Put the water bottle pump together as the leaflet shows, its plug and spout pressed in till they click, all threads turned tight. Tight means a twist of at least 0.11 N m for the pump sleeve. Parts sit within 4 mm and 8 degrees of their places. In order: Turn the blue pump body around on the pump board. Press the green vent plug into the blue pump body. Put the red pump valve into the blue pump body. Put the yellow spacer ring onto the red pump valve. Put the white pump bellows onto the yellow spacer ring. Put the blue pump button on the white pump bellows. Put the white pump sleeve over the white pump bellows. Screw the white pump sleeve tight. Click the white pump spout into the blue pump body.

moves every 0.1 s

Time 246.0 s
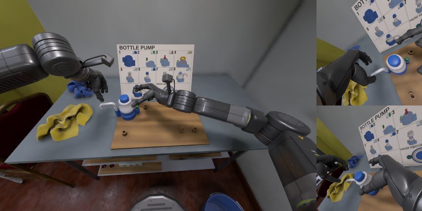C545 R477582345407537496495500600094t516492624i524601626m506601626r490541564l478540556e596576296 L441575340502600497519496402045t515483624i524424626m506424626r490460563l479461558e381537271 E497537

R534477501l501499503 L473470493r500500502l500500502e490492482
R533476501r500499501 L473471494r500500502
R526482500r500499501 L477475494r500500502
R518488500 L483482496
R509493500 L490489498
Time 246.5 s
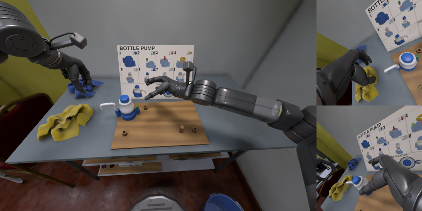C545 R491573346407537496495500600094t516493624i524601626m506601626r490540566l479539559e607564291 L429563338502600497519497402045t515484624i524424626m506424626r490460566l478461560e376535264 E497537

hold
R501499499
hold
R501499499
hold
hold
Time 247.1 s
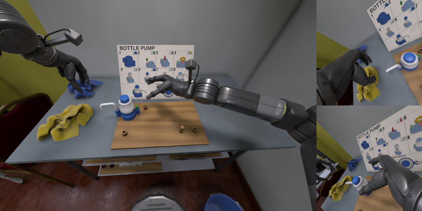C545 R491573346407537495495500600094t516493624i524601626m506601626r490540566l479539559e608563291 L428563338502600497519496402045t515484624i524424626m506424626r490460566l478461560e376535263 E497537

hold
R500500499
hold
hold
hold
hold
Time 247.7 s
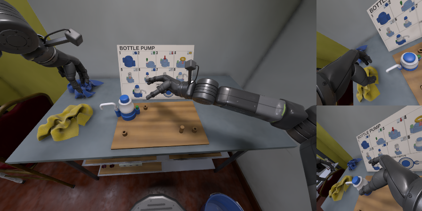C545 R491573346407537495495500600094t516493624i524601626m506601626r490540566l479539559e608563291 L428563338502600497519496402045t515484624i524424626m506424626r490460566l478461560e376535263 E497537

hold
hold
hold
hold
hold
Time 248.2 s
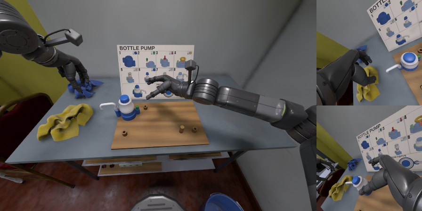C545 R491573346407537495495500600094t516493624i524601626m506601626r490540566l479539559e608563291 L428563338502600497519496402045t515484624i524424626m506424626r490460566l478461560e376535263 E497537

done
